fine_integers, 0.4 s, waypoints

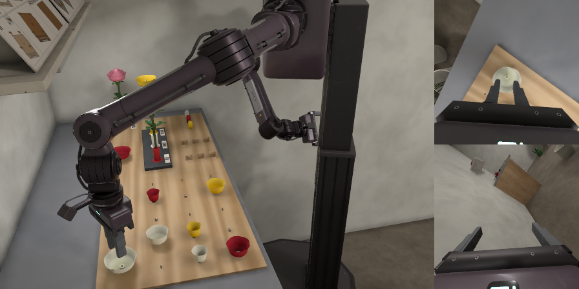R -102 -290 833, -82 -55 -18, -21 57 -79, 110. L 391 647 953, 0 0 -100, 80 -60 0, 28. Base. Camera 13 1258 1552, 20 -86 -46, -98 -21 -4
-10195,-28980,83287,-3242,-18546,10868,11000,39091,64730,95277,-28120,-14005,10,2783,0,0,0

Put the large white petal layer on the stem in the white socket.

-10192,-28967,83291,-3239,-18546,10862,11000,39050,64501,92318,-28119,-14013,25,2783,-9,-7,-1
